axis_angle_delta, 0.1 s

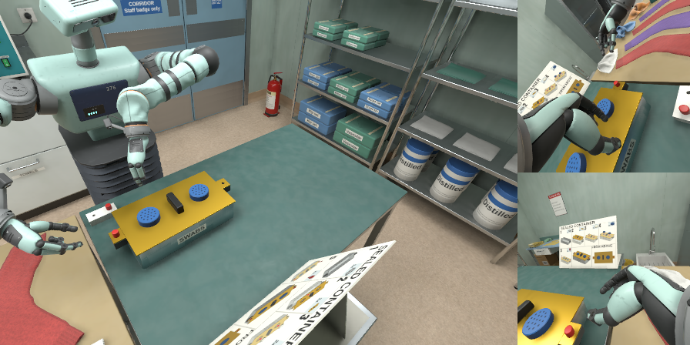R 662 -241 1002, 2 82 -58, 100 -6 -6, 20, tips 13 17 105, 13 62 105, 5 37 62. L 542 -48 986, 0 0 -100, -90 43 0, 21, tips 13 -15 105, 13 -60 105, 5 -37 62. Base. Camera 1175 -193 1517, -55 52 -65, 65 76 6

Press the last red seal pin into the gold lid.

right position: 0.0 0.0 0.0; gripper: 2.0; thumb: 0.0 0.0 0.0; index: 0.0 0.0 0.0; middle: 0.0 0.0 -0.1
left position: -1.8 -2.8 -0.3; rotation: -0.72 0.47 0.51 0.2; gripper: 1.9; thumb: 0.0 -0.2 0.0; index: -0.1 0.0 0.0; middle: 0.0 0.0 0.1
base: 0.0 0.0 0.0
